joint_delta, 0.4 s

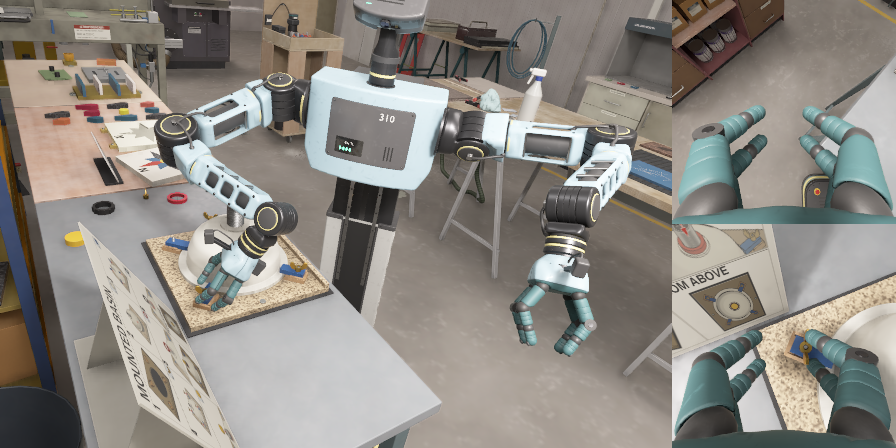R joints 72 39 -94 108 -132 106 46, 465 -229 67, 23 -52 -82, -91 -41 0, 44, tips 18 -30 131, 19 30 131, -19 34 131, -19 -29 131. L joints -37 103 36 110 -102 52 -55, 555 383 231, 61 -1 -79, -1 -100 0, 38, tips 18 27 131, 19 -27 131, -19 -27 131, -19 27 130. Torso joints 773. Base. Camera 1177 127 712, -86 -14 -50, -23 96 13

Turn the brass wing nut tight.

R515488522433521467444501t500500499i500501500m500493499r500499500 L501499500501500501500499t500500500i500500500m500500500r500500500 B500500500
